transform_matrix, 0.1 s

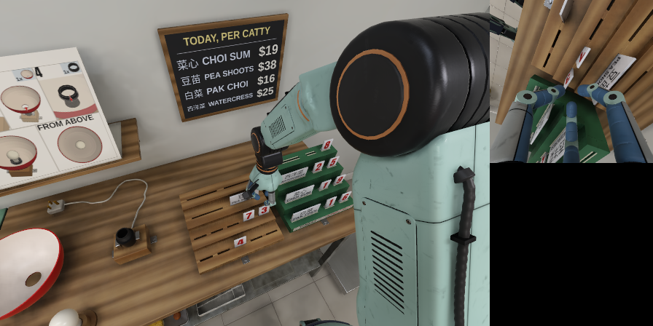R 420 65 935, -1 -1 -100, 98 20 -1, 24, tips 0 -20 146, 18 10 147, -17 10 146. Base. Head -10 48. Camera 49 196 1535, 66 -12 -74, -18 -98 0
matrix: -0.199 0.980 -0.011 0.420 0.980 0.199 -0.009 0.065 -0.006 -0.012 -1.000 0.935; gripper: 0.024; thumb: 0.000 -0.020 0.146; index: 0.018 0.010 0.147; middle: -0.017 0.010 0.146
base: 0.000 0.000 0.000
head: -0.181 0.840

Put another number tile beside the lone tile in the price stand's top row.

matrix: -0.200 0.980 -0.010 0.420 0.980 0.200 -0.005 0.065 -0.003 -0.011 -1.000 0.918; index: 0.017 0.010 0.147
head: -0.181 0.842
